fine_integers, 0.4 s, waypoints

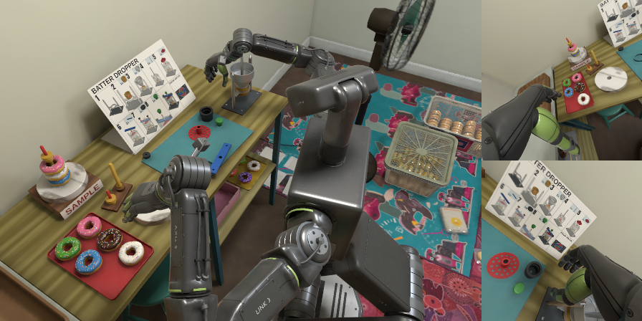R 497 -435 988, 2 -3 -100, 97 -23 3, 46, tips 15 16 125, 21 77 126, 4 78 126, -12 78 122, -28 80 110. L 374 254 1115, 0 0 -100, -100 0 0, 96, tips 15 12 123, 21 -106 124, 4 -106 125, -13 -107 122, -28 -104 102. Base. Camera 51 626 1791, 22 -64 -74, -95 -30 -1
49693,-43455,98784,24401,19275,3,4582,1463,1628,12476,2100,7671,12565,368,7750,12551,-1241,7763,12152,-2767,7971,10953,37360,25429,111452,22233,-22182,-40,9600,1505,1198,12309,2109,-10566,12423,398,-10620,12530,-1253,-10688,12155,-2815,-10438,10222,0,0,0

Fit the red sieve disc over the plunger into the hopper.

54228,-31557,88436,25193,18738,-40,4594,1470,1614,12476,2097,7677,12563,364,7757,12547,-1237,7705,12172,-2762,7990,10951,37364,25469,111463,22222,-22180,-41,9600,1505,1197,12309,2109,-10566,12423,398,-10620,12530,-1253,-10688,12155,-2815,-10438,10222,-1,6,0
